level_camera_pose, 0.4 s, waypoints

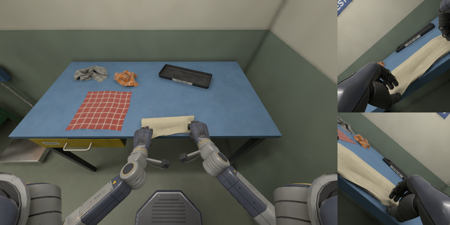R 113 576 327, -9 87 49, -14 -50 85, 15, tips 15 31 125, 21 62 126, 4 62 125, -13 62 122, -28 64 109. L -94 577 296, 1 87 50, -2 50 -87, 14, tips 15 -32 125, 21 -61 125, 4 -61 125, -12 -62 121, -28 -62 110. Base. Head 0 52. Camera 1463, 0 79 61, 100 0 0
R528644332491587549486450585015t500500500i500500500m500500500r500500500l500500500 L476644324501587550498550413014t500500500i500500500m500500500r500500500l500500500 B500500500 E500500

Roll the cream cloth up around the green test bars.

R528643331491586549486450585026t500495500i500506500m500505500r500506500l500506500 L476644323501587550498550413026t500506500i500494500m500494500r500493500l500492500
